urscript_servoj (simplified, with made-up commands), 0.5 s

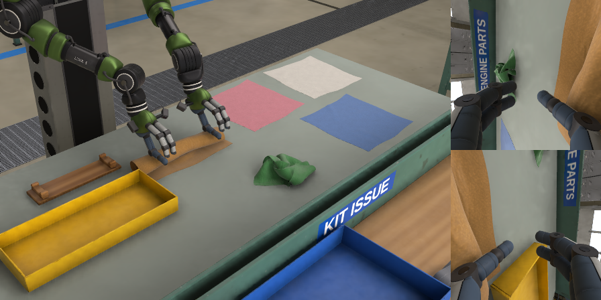R joints -31 -9 80 -11 -56 38, 477 -77 868, 84 -2 -53, 53 -1 85, 31, tips 0 -26 146, 12 21 146, -12 21 147. L joints -19 -12 83 -6 -53 20, 484 129 868, 85 -3 -53, -53 2 -85, 29, tips 0 25 147, 12 -21 147, -12 -22 147. Torso joints 830. Base. Camera 1490 -889 1724, -58 60 -54, 71 70 2
right: servoj([-0.5417, -0.1633, 1.3973, -0.1991, -0.9810, 0.6597])
right: rq_move(193)
right: set_thumb([0.000, -0.026, 0.146])
right: set_index([0.012, 0.021, 0.146])
right: set_middle([-0.012, 0.021, 0.147])
left: servoj([-0.3310, -0.2157, 1.4409, -0.1102, -0.9241, 0.3499])
left: rq_move(196)
left: set_thumb([0.000, 0.025, 0.147])
left: set_index([0.012, -0.021, 0.147])
left: set_middle([-0.012, -0.022, 0.147])
set_torso([0.830])
set_base([0.000, 0.000, 0.0000])

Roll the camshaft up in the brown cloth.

right: servoj([-0.5203, -0.1323, 1.3576, -0.2015, -0.9607, 0.6447])
right: rq_move(200)
right: set_thumb([0.000, -0.023, 0.146])
right: set_middle([-0.012, 0.021, 0.146])
left: servoj([-0.3149, -0.1814, 1.4009, -0.1082, -0.9121, 0.3331])
left: rq_move(199)
left: set_thumb([0.000, 0.024, 0.146])
left: set_middle([-0.012, -0.021, 0.147])
